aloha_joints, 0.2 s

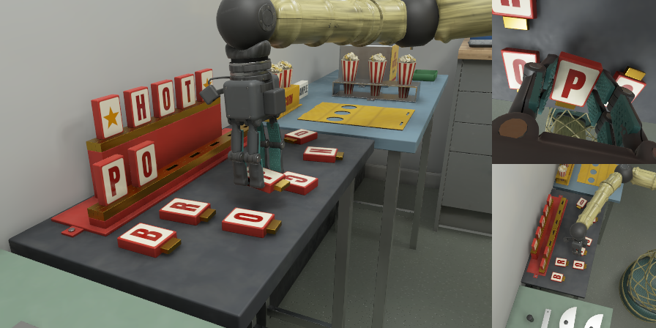R joints 83 3 94 89 87 94 80, 651 256 61, -8 0 -100, 8 -100 0, 49. Torso joints 604. Camera 254 782 320, 59 -73 -35, -78 -62 -2
[1.440, 0.061, 1.644, 1.545, 1.516, 1.644, 1.396, 0.44, 0.604]

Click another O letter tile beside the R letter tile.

[1.472, 0.073, 1.629, 1.593, 1.397, 1.597, 1.417, 0.35, 0.602]
